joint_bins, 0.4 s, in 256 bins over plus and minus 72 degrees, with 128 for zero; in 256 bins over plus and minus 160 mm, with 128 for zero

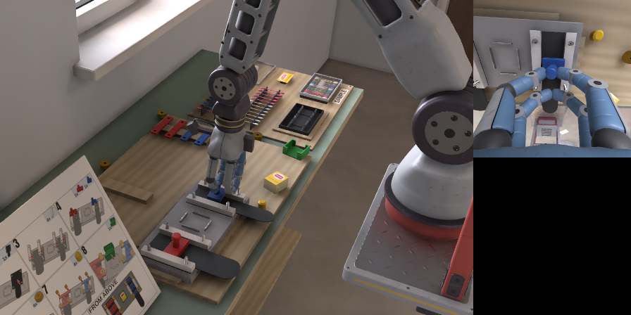R joints 2 38 130 -1 12 84, 668 -17 81, 1 0 -100, 7 -100 0, 12, tips 19 -15 146, 18 14 145, -18 5 142, -18 -7 142. Torso joints 462. Camera 245 1003 899, 30 -77 -56, -91 -40 6

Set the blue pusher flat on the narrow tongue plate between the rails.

128 129 128 128 127 128 30 128 119 131 128 137 130 128 133 130 128 123 130 128
